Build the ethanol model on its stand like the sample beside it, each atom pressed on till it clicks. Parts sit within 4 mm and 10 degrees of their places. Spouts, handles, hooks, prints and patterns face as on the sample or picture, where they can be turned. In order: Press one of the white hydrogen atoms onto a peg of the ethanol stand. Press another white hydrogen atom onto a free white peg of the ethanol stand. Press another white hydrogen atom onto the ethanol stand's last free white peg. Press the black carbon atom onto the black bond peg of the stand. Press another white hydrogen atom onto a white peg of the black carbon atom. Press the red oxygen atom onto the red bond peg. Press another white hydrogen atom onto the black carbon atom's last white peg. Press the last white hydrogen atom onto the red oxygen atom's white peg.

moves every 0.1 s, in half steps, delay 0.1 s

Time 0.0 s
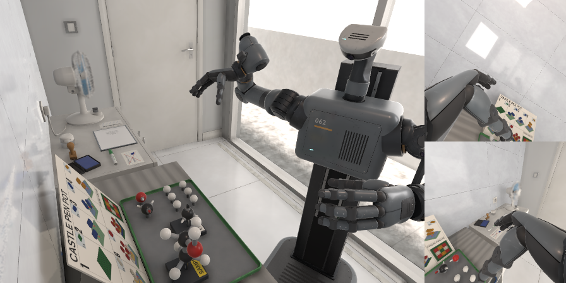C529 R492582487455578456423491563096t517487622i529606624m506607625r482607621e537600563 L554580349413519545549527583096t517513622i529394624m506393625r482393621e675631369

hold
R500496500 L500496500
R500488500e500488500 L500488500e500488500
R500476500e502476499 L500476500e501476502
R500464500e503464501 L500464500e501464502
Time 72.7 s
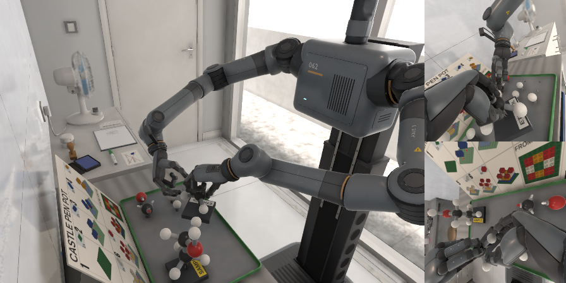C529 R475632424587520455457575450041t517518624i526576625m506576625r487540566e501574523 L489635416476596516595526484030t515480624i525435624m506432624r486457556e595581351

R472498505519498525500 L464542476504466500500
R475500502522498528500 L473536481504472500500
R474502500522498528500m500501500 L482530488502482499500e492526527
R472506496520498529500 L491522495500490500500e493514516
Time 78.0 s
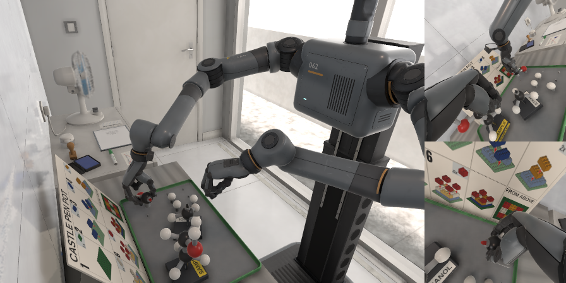C529 R447648422543590501413542472032t516521623i526570625m506570625r486543556e496565502 L500622399475597503597525499000t516457623i524448625m506452623r487459563e608574344

Rt503526493i499488497 Lt500500499r500500497
Lr500499498
Rt502525493m500487495 Lr500499500
Rt502524494m500487496
Ri499489497 Lr500500501
R502498499t502523494
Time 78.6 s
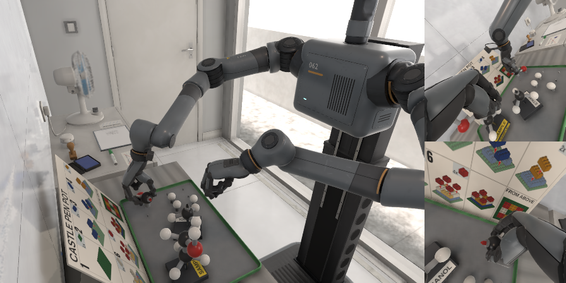C529 R447647422543590500414542472032t516521623i526570625m506570625r486543556e496565502 L499622399475597503597525499000t516460622i524448625m506450624r487458560e608574344

R509496494500494500500
R518492491500488500500 Lr500500501
R528484484501480497500 Li500502499
R537478481501474497500
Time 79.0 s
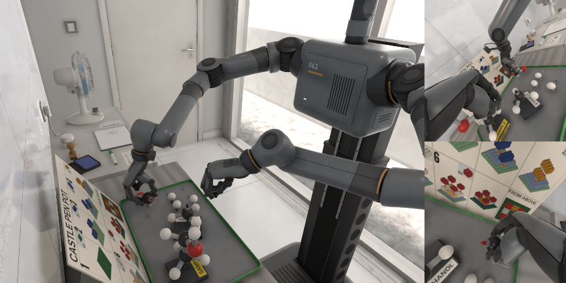C529 R449647421543590502415542468032t516521623i526569625m506570625r486543556e495564503 L499622399476597503597525499000t516460622i524448625m506450624r487458561e608574344

R546472475501468497500e495478498 L500500500
R549470476500464496500
R549470476498462496500t503525493i499488497m500487495 Lt501497500i500502499
R547470479499464498500t503524494i499489498
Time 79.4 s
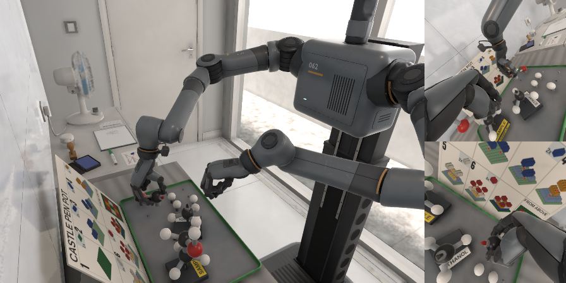C529 R458641417543589513425543450032t516521623i526569625m506570625r486543556e495561503 L499622399475597503597525499000t516460622i524449625m506450624r487458561e608574344

R546470479500464500500
R546470479500464500500i499489497
R543470478497464499500
R541472479497464499500t502523494m500488496 Lm500501500
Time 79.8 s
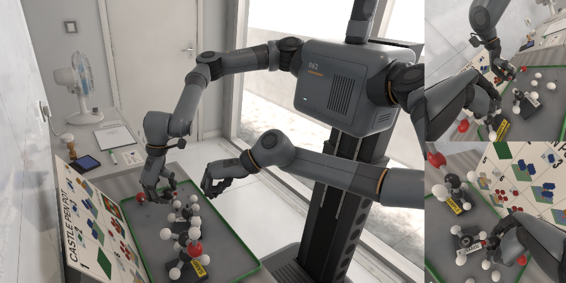C529 R468635413537590524442543431032t517521623i526570625m506570625r486543556e494558503 L499622399476597503597525499000t517459623i524448625m506450624r487458561e608574344

R542474481498464501500i499490497
R543476483499464503500t502524494
R537482485499468503500t502525493i499489497m500487496 Lt500498499
R530490488500474500500t502526493
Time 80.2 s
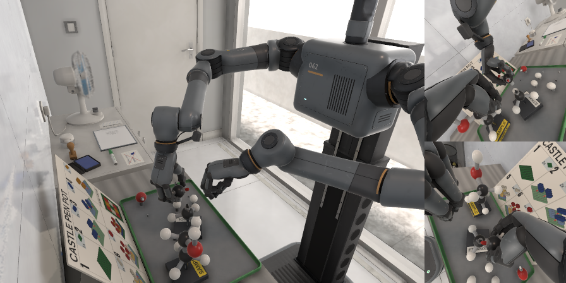C529 R477629410528591532462541417032t517521623i526569624m506570625r486543556e494556502 L499622399476597503597525499000t517459623i524448625m506451624r487458561e608574344

R520500492500480500500i499488497
R513506495500488500500m500486495
R508510499500494500500
R504510500
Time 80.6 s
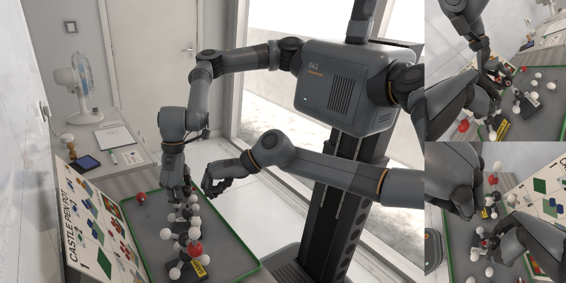C529 R482628408522591535475540412032t516521623i526569624m506570625r486543556e494557500 L499622399475597503597525499000t517460623i524448624m506451624r487458561e608574344

hold
hold
hold
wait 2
R502502504501498502500e499490503
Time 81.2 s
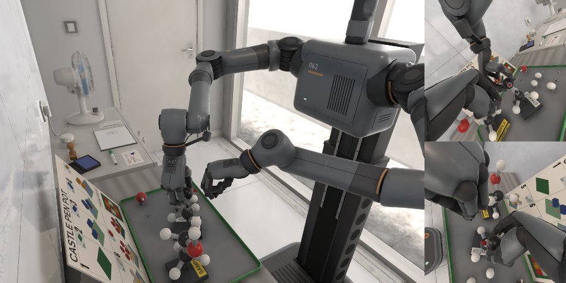C529 R483630408522591535476540412032t516521623i526569624m506570625r486543556e494557500 L499622399475597503597525499000t517460623i524448624m506451624r487458561e608574344

R504506505502498504500e500492504
R504510505
R503512501501502502500
R500514500500504500500
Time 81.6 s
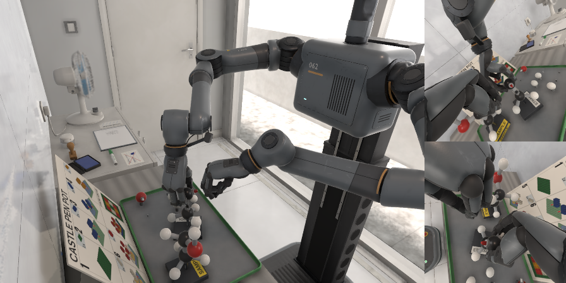C529 R483631409520591536476540412032t516521623i526569624m506570625r486543556e494556500 L499622399475597503597525499000t517460623i524448624m506451624r487458561e608574344

R500512500500504500500
R501512502
R500510500500502500500
hold
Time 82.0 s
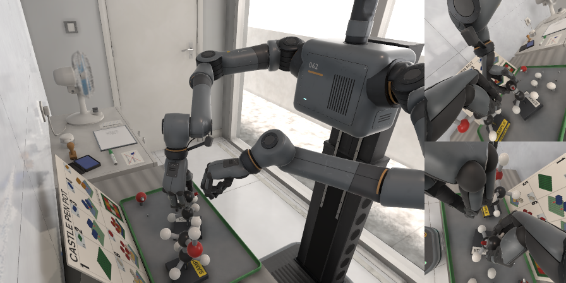C529 R483634409521591536474540412032t516521623i526569624m506570625r486543556e494558500 L499622399475597503597525499000t517460623i524448624m506451624r487458561e608574344

R500500500
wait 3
Rt502513498i500494499m500493498
R500500500t500499500i500499500m500499500
Ri500501500m500501500
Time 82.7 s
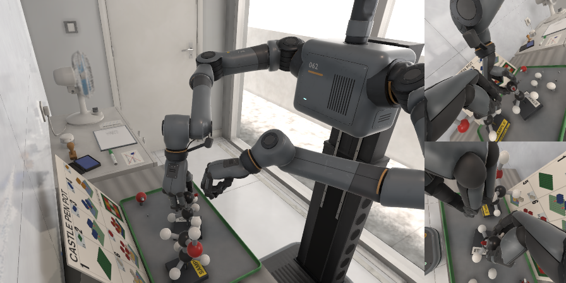C529 R483634409521591536474541412032t516521623i526570624m506570625r486543556e494558500 L499622399475597503597525499000t517460623i524448624m506451624r487458561e608574344

Rt500499500i500502500m500502500
Rt500499500i500503500m500503500
Rt500498500i500503500m500503500
Rt500493500i501508500m500508500r500499504
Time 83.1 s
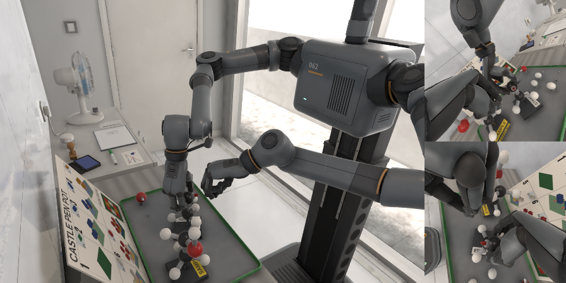C529 R483634408521591536474540412037t516519624i526572625m506573625r486543556e494558500 L499622399475597503597525499000t517460623i524448624m506451624r487458561e608574344

Rt500492500i501510500m500510500r500498506
Rr500498508
Rt501497500
Rr500500504
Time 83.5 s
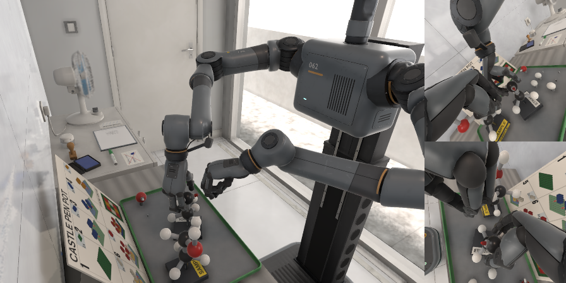C529 R483634408521591536474541412054t516511624i527581625m506582625r487541562e494558500 L499622399475597503597525499000t517460623i524448624m506451624r487458561e608574344

hold
R498492496
R494478491r500500501
R492462486
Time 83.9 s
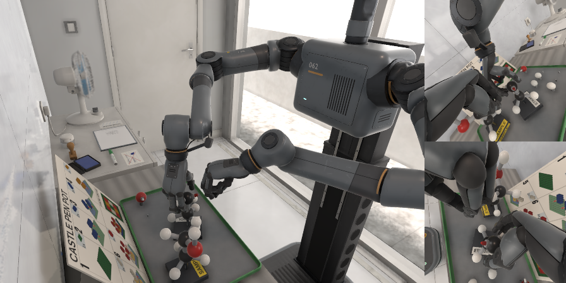C529 R483634408521591536474541413056t517510624i527583625m506583625r487540566e494558500 L499622399475597503597525499000t517460623i524448624m506451624r487458561e608574344

R490454480
R485458491495504504500t500505500i500495500m500494500 L495500504499500503500
R478474515489508511500 L486502512498500505500
R474496543483512518500t500505500i500495500 L469504524496498506500
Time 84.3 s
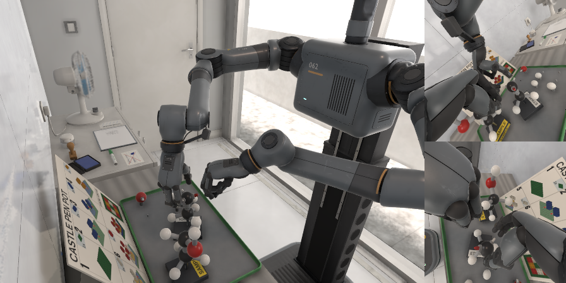C529 R481625405521592534472539412055t517511624i527582625m506583625r487540567e494555498 L499622399475597503597525499000t517460623i524448624m506451624r487458561e607574344

R477516559478514520500t500504500i500496500m500496499 L452506537493500505500
R481528564476516521500t500499500i500499500m500499499e510506593 L446504541
R484532562479520522500t500510498i500495499m500494498r500500499 L449504538497502499500
R490532556479520522500t500501500i500499500m500499500r500499500 L459504527500502496500e448496521
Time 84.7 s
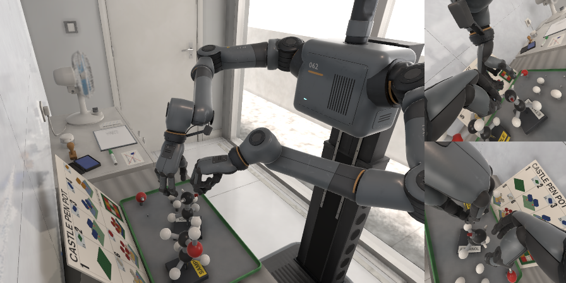C529 R475628415510598518458521411044t517516624i526576625m506576624r487540567e495555516 L490623405472596500596528498000t517460623i524448624m506451624r487458561e598579349

R493534552479520522500t500508499i500495500m500496500r500500499 L471502518500502496500
R495534547480520521500t500498501i500501501m500501501r500500501 L482502509501502497500
R495534547480522521500i500501500 L491506504
R496534545480522521500 L497504503
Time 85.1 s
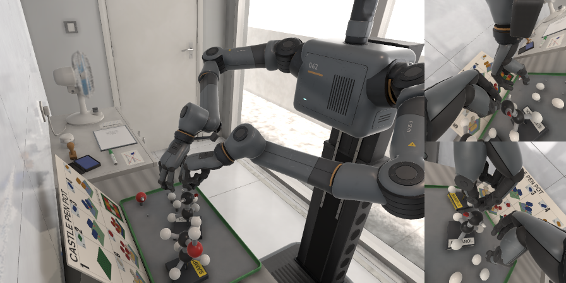C529 R472634426497600501443499418035t517521623i526573625m506573624r487540566e500561533 L483624410475597500597525497000t517460623i524448624m506451624r487458561e589579353

R496534545482522520500m500501500 L499502503499500498500
R497534540482524520500
R497536540482526520500
R497538536482524520500
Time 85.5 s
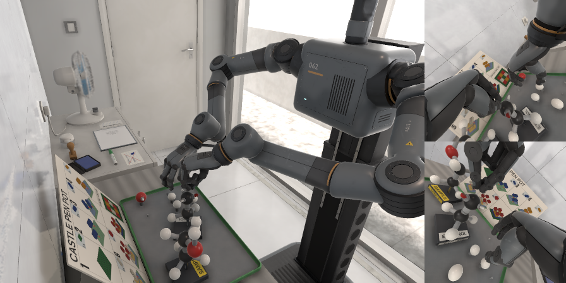C529 R471641435482598489431479431039t517519624i526575625m506575624r487540567e508571543 L482624410476597500597524497000t517460623i524448624m506451624r487458561e588579353

R496536528486522519500
R497532520489518515500
R496524512491512510500
R497520508496508506500
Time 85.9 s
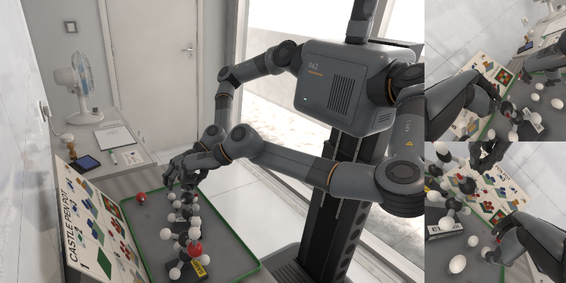C529 R469647441469593483425465445039t517519624i526575625m506575624r487540567e517581547 L482624410476597500597524497000t517460623i524448624m506451624r487458561e588579353

R497514503
R498510501
R500504500498500501500
hold
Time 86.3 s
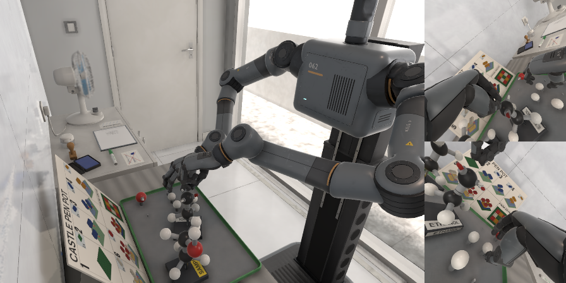C529 R468651442464592482423460450039t517519624i526575625m506575624r487540567e518585547 L482624410476597500597524497000t517460623i524448624m506451624r487458561e588579353

hold
hold
hold
hold
R491508499 L500510500
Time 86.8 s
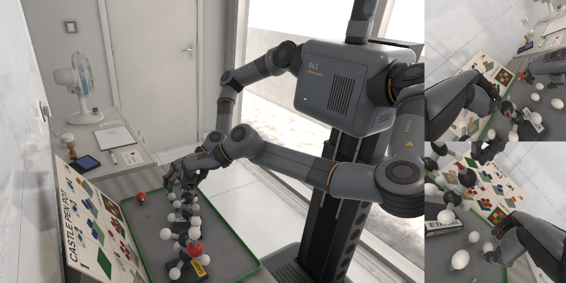C529 R468652442464591481423460450039t517519624i526575625m506575624r487540567e519585547 L482624410476597500597524497000t517460623i524448624m506451624r487458561e588579353

R486516497 L500520500501502502500
R485522495500502500500 L500526500
R489526494t500504500i500498500m500497500 L500526500
R492526497t500509500i499492500m500492500e499510487 L500528500
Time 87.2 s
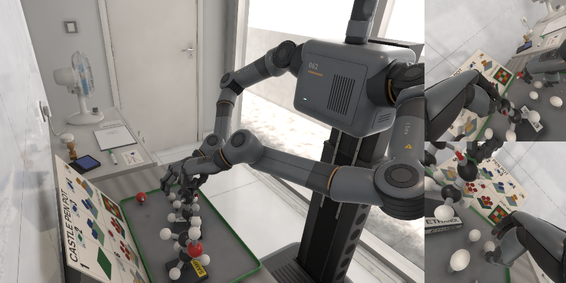C529 R466655441464591481423460451039t517519624i526575625m506575624r487540567e519587545 L482629410475597500597525496000t517460623i524448624m506451624r487458561e589581354

R496522500t500512500i499488500m500488500 L503530501
R496514500t500505499i500498500m500498500r500500499 L502540499
Rt502521494i499491498m500491497r500500498 L500546496
Rt504537484i499483494m500483492r500500497 L500548496
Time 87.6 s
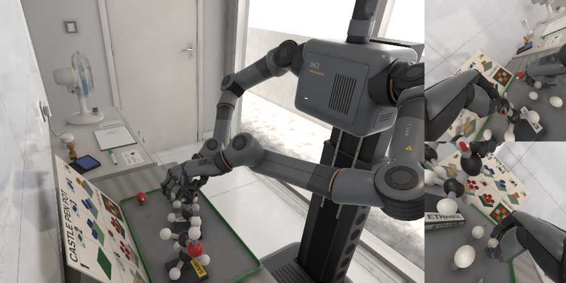C529 R465658441463591481423459451023t517528624i525567625m506568625r487540567e519589543 L482629411472596501596528495000t517460623i524449624m506452623r487458561e590583355

Rt506545474i498475490m500475487r500500497 L500544496m500499500
Rt506543475r500500497 L500532496
Rt506538480i498477491m500476489r500500497 L500514496
Rt505531485i498481493m500479491r500500497 L498494496e493482492
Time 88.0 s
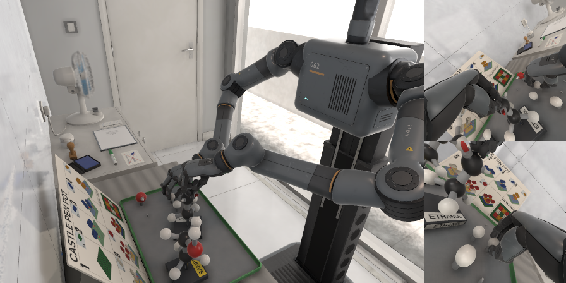C529 R466659441464591481423459451016t516534622i525566624m506567624r487540563e519589543 L482629411473596501596527496000t517460623i524448624m506451624r487458561e590583355

Rt505530486m500480491r500500497 L498472496
R496492500t505530487i499482494m500482493r500500497 L497458499
R496478500t504529488i499484495 L500464500
R497464497497500499500t503525491i499486496m500484494r500501497 L499480498
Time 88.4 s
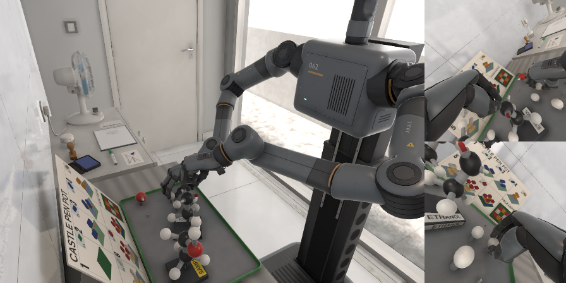C529 R465657441464592482423460451017t517532623i525565624m506566624r487540559e519589544 L482624410475597501597525496000t517460623i524448624m506450624r487458561e589579353

R500458496493502494500t503523491i499488496m500486494 L501494497
R508460493487506488500t503517495i499492498m500489496
R510466492482510482500t502513496i500494498m500492497r500501499e498482512
R510472494478510479500r500502499e498484512 L501500502
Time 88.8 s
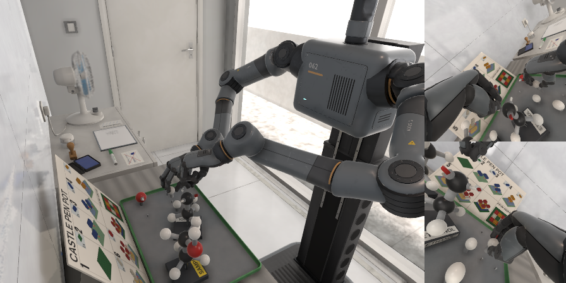C529 R466649439470592476419462456018t517531623i525565624m506566624r487541557e518585546 L482622410475597501597525496000t517460623i524448624m506450624r487458561e589578352

R510472494478510479500 L499500503
R512476493482508482500t502516495m500491496
R508476493485504484500t502519494i499491498m500489496
R506482493489502489500t502520493i499490497m500489495
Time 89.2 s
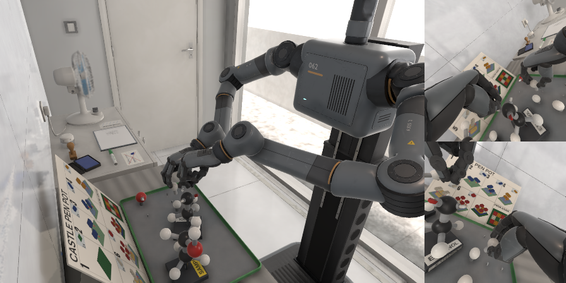C529 R469643438482592464411469466018t517531623i525565624m506566624r486543556e518582549 L482622410475597501597525496000t517460623i524448624m506450624r487458561e589578353

R504484494493502492500t502521493
R503488497496502495500
R502492499497500497500t502520493
R500496500i499491497
